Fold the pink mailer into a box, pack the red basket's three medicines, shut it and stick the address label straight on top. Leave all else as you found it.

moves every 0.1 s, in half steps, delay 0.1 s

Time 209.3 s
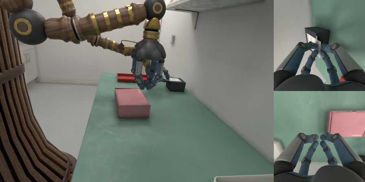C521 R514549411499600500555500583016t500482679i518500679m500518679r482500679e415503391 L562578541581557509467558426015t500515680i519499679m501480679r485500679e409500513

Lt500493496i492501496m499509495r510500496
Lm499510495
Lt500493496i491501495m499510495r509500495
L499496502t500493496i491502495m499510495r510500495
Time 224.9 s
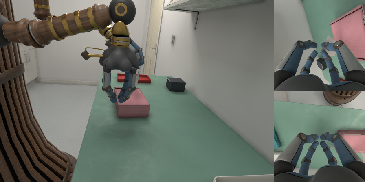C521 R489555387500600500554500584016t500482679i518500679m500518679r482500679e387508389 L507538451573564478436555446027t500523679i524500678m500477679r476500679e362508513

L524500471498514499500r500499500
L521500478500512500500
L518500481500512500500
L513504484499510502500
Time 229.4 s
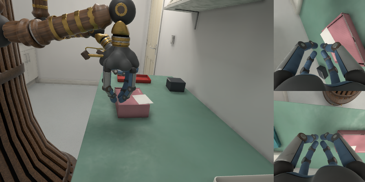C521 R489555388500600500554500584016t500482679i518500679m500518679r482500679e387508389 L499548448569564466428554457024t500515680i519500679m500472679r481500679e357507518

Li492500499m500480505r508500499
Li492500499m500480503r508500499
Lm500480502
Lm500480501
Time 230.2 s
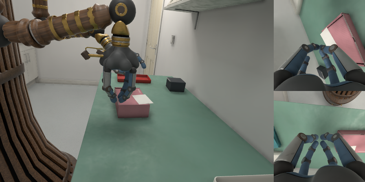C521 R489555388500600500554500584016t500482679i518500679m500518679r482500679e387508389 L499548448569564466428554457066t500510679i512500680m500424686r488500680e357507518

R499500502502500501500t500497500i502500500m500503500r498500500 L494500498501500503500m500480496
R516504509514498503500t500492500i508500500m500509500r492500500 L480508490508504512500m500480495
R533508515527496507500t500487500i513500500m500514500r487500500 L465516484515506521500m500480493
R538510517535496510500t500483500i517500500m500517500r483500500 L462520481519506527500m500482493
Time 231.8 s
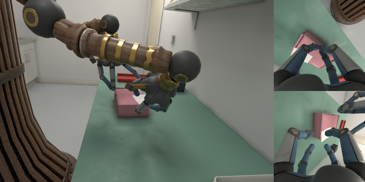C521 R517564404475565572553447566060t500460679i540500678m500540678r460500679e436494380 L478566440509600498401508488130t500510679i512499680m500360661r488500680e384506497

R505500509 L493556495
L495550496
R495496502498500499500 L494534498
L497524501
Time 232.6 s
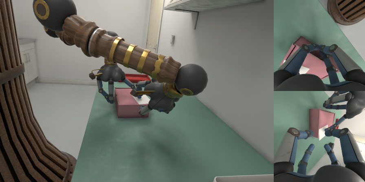C521 R520564406474557577554442561060t500460679i540500678m500540678r460500679e443490378 L477582439505600501401506489130t500510679i512499680m500360660r488500680e386506496

L497502503
hold
hold
hold
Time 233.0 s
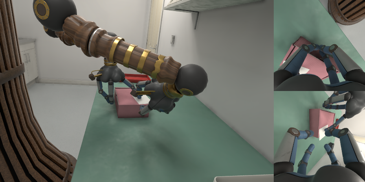C521 R520564406474557577554442561060t500460679i540500678m500540678r460500679e443490378 L477583439506600501401506489130t500510679i512499680m500360660r488500680e386506496

hold
L496500494
L494500487m499500501
L493500484499500502500m500501501
L493500484
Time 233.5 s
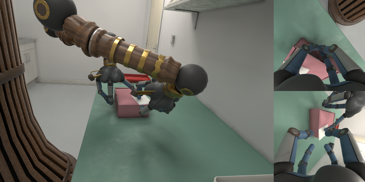C521 R520564406474558577554442561060t500460679i540500678m500540678r460500679e443490378 L477583437506600501401506488132t500510679i512499680m499358660r488500680e386506495

L493498484m502504502
L493500486m503505503
L493500486m503505503
L493500486
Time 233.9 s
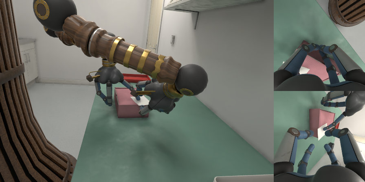C521 R520564406474558577554442561060t500460679i540500678m500540678r460500679e443490378 L476583433506600501401506488129t500510679i512499680m500361661r488500680e387505494

L493502484
L493502484m501501501
L493502486m500499500
L494500487m499497499
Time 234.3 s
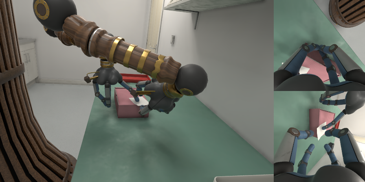C521 R520564406474558577554442561060t500460679i540500678m500540678r460500679e443490378 L475583430507600501401507488129t500510679i512499680m501361661r488500680e387505493

L495500491m499498499
hold
Lm500503502
L499498502m500505503
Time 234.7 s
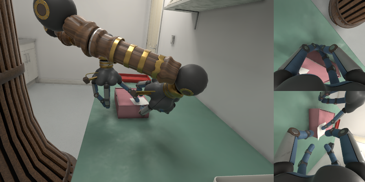C521 R520564406474557577554442561060t500460679i540500678m500540678r460500679e443490378 L474583428506600501401506488133t500510679i512499680m499357659r488500680e388505492

Lm501505503
Lm502505503
Rt500501500r501500500 Lm503505503
R497512518t500505500i496500500m500496500r505500500
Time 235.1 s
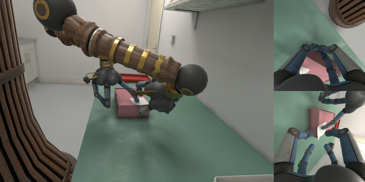C521 R520564406474557577554442561060t500460679i540500678m500540678r460500679e443490378 L475583428506600501401506488130t500510679i512499680m500360661r488500680e388505492

R496530537500498500500
R493534545500496500500t500505500i496500500r505500500 Lm502502501
R495530541t500505500i496500500m500496500r505500500 Lm501500500
R493524534t500505500i496500500m500496500r505500500 Lm499499500
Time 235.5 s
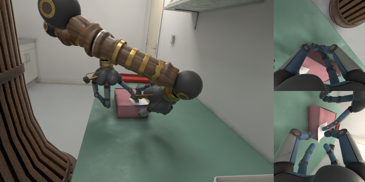C521 R519571414472557577553442562051t500466679i536500679m500537678r465500679e445488380 L475583428507600501401507488128t500510679i512499680m501362661r488500680e388505492

R490516526t500505500i496500500r505500500 Lm498497499
R490512520t500505500i496500500m500496500r505500500 Lm497497498
R491510518t500505500i496500500m500496500r505500500 Lm497498499
R491508516t500505500i496500500m500496500r505500500 Lm498502501
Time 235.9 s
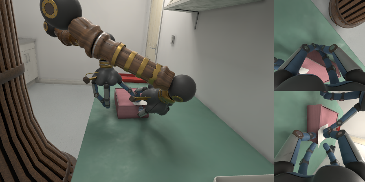C521 R518575419472557577553442562041t500472679i531500679m500532678r471500679e445488382 L474583428506600501401506489132t500510679i512499680m499358660r488500680e388505492

R492506514t500505500i496500500m500496500r505500500 Lm500504503
R494504509t500505500i495500500m500496500r505500500 Lm502505503
Rt500505500i495500500m500496500r505500500 Lm504505503
Rt500505500i495500500m500496500r505500500 Lm505505503
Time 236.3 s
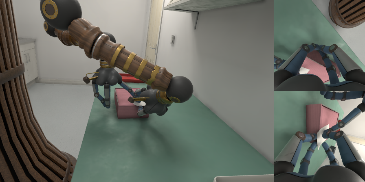C521 R517577421472557577553442562030t500478679i527500679m500528679r476500679e445489383 L475583428506600501401506488131t500510679i512499680m499359660r488500680e388505492

R496496500t500505500i495500500m500496500r506500500 Lm505505503
Rt500505500i495500500m500496500r506500500
Rt500505500i495500500m500496500r506500500 Lm502503502
R497498503t500506500i495500500m500495500r507500499 Lm500501501
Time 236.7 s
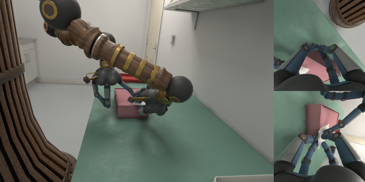C521 R517577421472557577553442562020t500484679i521500679m500523679r481500680e444489383 L475583428507600501401507488129t500510679i512499680m502361661r488500680e388505492

Rt500506500i495500500m500495500r507500499 Lm498500500
Rt500506500i495500500m500495500r508501499 Lm497499500
Rt500506500i494500500m500495500r507501499 Lm496498499
Rt500502499i494500499m500495500r508501498 Lm497498499
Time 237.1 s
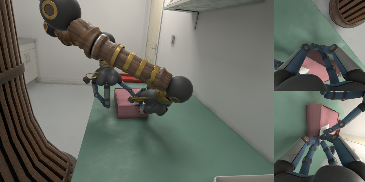C521 R517577421472557577553442562008t500490680i516500680m500518679r486500681e444489383 L474583428506600501401506488130t500510679i512499680m499360660r488500680e388505492

Ri493500499m500495500r508500498 Lm499499500
Rt500505498i495499498m500498499r507499497 Lm502501501
Rt500511495i490500494m500493495r513499492 Lm506504502
Rt500516492i484499490m500487492r519500488 Lm508504502
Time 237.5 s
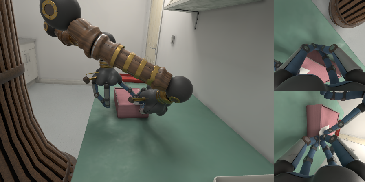C521 R517577421472557577553442562005t500490680i514501680m500515679r488500681e444489383 L474583428506600501401506488132t500510679i512499680m497358660r488500680e388505492

Ri483498489m499486491r519499488 L497496503m509505502
Rt500512493i486497492m499489494r517498490 L497492503m508506503
Rt500512493i485497491m499487493r518497489 L496490505
Rt500514492i484497490m498486492r520497488 L495486507m500501501
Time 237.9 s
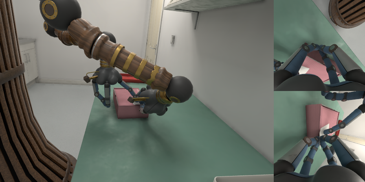C521 R517577421472557577553442562001t500493680i512502679m501514678r489503680e444489383 L475582429506600501401506487127t500510679i512499680m505363662r488500680e388505492

Rt500514491i483497489m498485491r521497487 L495484507m495498499
L494484509m489495498
L492482514m489495497
Ri483496489 L491478518m489496497
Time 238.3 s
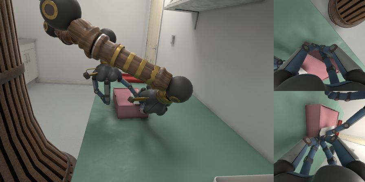C521 R517577421472557577553442562001t500493679i513503679m501513678r489503680e444489383 L474579430505600501401505490132t500510679i512499680m503358660r488500680e387505493

Ri482494489 L493482517m489501500
L496490511m489504502
Ri481493489 Lm489504502
Rm497485491 Lm489504502
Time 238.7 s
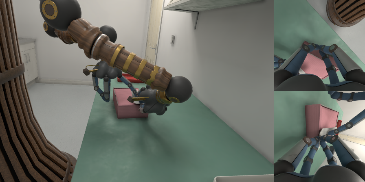C521 R517576422472557577553442562001t500493679i513503679m501514678r489502680e444489383 L473577431503600500400503492131t500510679i512499680m500359660r488500680e387505494

Lm490505502
Ri482492489 Lm491505502
Rt500512493i486494492m498489494r518498489 L497494503m504500500
Rt500511494i488494493m498492496r515498491 L497492501m509497499
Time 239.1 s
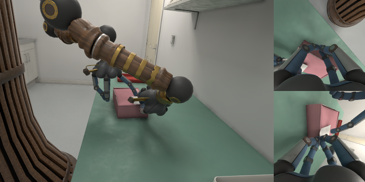C521 R517577421472557577553442562000t500493679i512502678m500513677r489502680e445489383 L473576432505600501401505490126t500510679i512499680m490364662r488500680e386506494

L498492499m508496498
L500492500m505498499
Ri489494494 L499492502m502499499
L497492501
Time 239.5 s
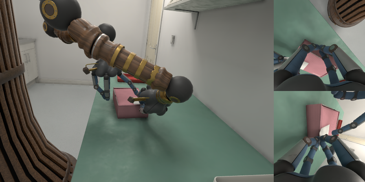C521 R517577421472557577553442562001t500493680i512502679m500513678r489502680e444489383 L473575432505600501401505489129t500510679i512499680m499361661r488500680e386506494

L497492501
L497492501
Rt500512493i489493494m498493496
hold
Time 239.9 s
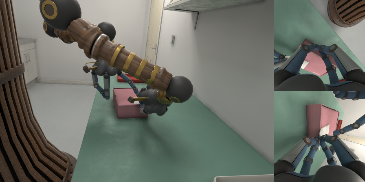C521 R517577421472557577553442562001t500493680i512502679m500513678r489502680e444489383 L473573432505600501401505489129t500510679i512499680m500361661r488500680e386506494

hold
R497490503 L482484519500496500500
R497480503 L467470539
R496470505 L469478557500508500500
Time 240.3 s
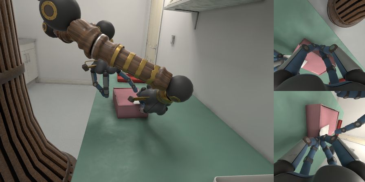C521 R517576421472557577553442562001t500493680i512502679m500513678r489502680e444489383 L471571434505600501401505487129t500510679i512499680m500361661r488500680e384506496

R495460507 L476492570500520500500
R494442509t500513493i489492494m497494497 L485498580500530500500
R496428511t500514492i487492493m497492496r517498490 L490500584500534500500
R495432513499498497500t500515490i486492491m497490494r519498488 L493500583502536501500
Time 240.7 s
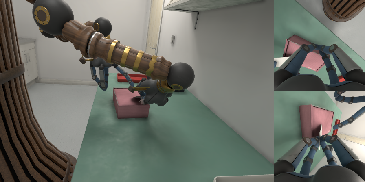C521 R517565422473558577553442562001t500493680i512502679m500513678r489502680e438493385 L467569450506600499400506505129t500510679i512499680m500361661r488500680e375508504

R492442514498496493500t500517490i484491490m497488493r521498487 L497500583502536501500
R490456515493490484500 L502500582500536500500
R489470517488486476500m497489494 L502498581500536500500
R489476517485484473500 L505498579502534501500
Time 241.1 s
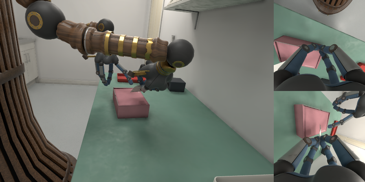C521 R515554425475564572544441568000t500493680i512502679m500513678r489503680e431497387 L467569468505600498406506532129t500510679i512499680m500361661r488500680e368508510

R487478516486484471500t500515491i487491493m497492496r518497489 L510500577502534501500
R487480516486486471500t500513492i490492494m497495497r515497491 L514500574500536500500
R487482516485486473500t500514491i489492493m497494496r516497490 L517500571500536500500
R485484516485484473500t500513492i490492494m497494497r516497491 L521498566503536499500
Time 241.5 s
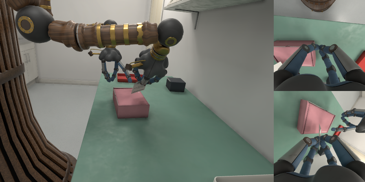C521 R513550428483577561522443579001t500493680i512502679m500513678r489503680e422501389 L469569485504600496418506557129t500510679i512499680m500361661r488500680e365508513

R485486516486484471500 L524498563503536499500
R485486516486486471500t501514492i489492494 L528500560500536500500
R483488515485486473500r517497490 L531498557500536500500
R483490517485486473500t501513492i490492494r516497491 L533498552501534498500
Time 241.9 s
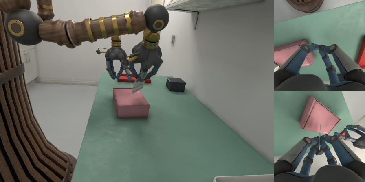C521 R511547431495587550500450587001t500493680i512502679m500513678r489503680e413504390 L476569499503600495438506578129t500510679i512499680m500361661r488500680e369508512

R483492515484486470500m496494497 L537498547501534498500
R481492514484486470500t501514491i489492493r517497490 L539500543503536499500
R481494514486486471500 L540498540503536499500
R483496517486484471500t501513492i490492494r516497491 L543496532501536498500
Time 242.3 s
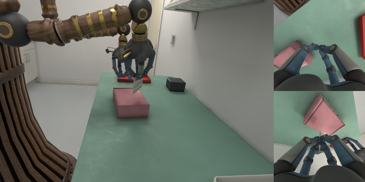C521 R508546434510591539480463591001t500493679i512502679m500513678r489503680e402506391 L484569510502600495461506592129t500510679i512499680m500361661r488500680e377508509

R483498517483486472500t501515491i488492493m496493496r517497489 L546498529501536498500
R483500517483486472500t501516490i486492492m496491495r519497488 L549498524502536501500e563488478
R481502514486486471500t501517489i485492491m496489494r521497487 L546498518502532501500e560486479
R481502514486486471500 L527498507501520498500e537492489
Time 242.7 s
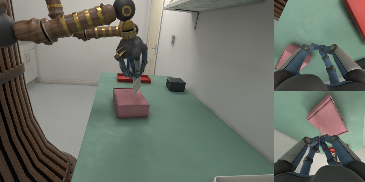C521 R505546437527592530463481591000t500493679i512502678m500513678r489503680e390508392 L495569516500600494489506599129t500510679i512499680m500361661r488499680e390506506

R481504516484486470500t501517489
R479506515484486470500t501517489
R478506517484486470500 L496498500
R481510516484486470500
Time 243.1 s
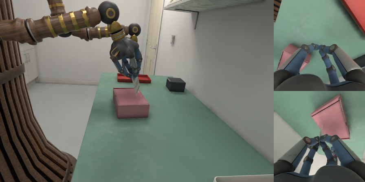C521 R502547440544587523451502587000t500493679i512502678m500513678r489503680e376508390 L497569517500600494494506600129t500510679i512499680m500361661r488499680e394505504

R483512515486486471500
R481514514486486471500
R481514516485486468500
R479516515485486468500t501518489i485491492m496491495
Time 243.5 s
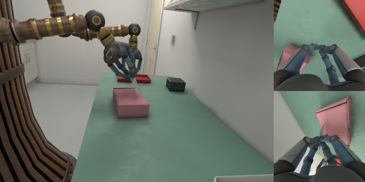C521 R499549444560577519444524580000t500493679i512502678m500513678r489503680e364507387 L498569517501600494494506600129t500510679i512499680m500361661r488499680e394505504

R479516515484486470500
R481518516486486471500 L498498499
R481522516486486471500
R481524514484486470500e462488498
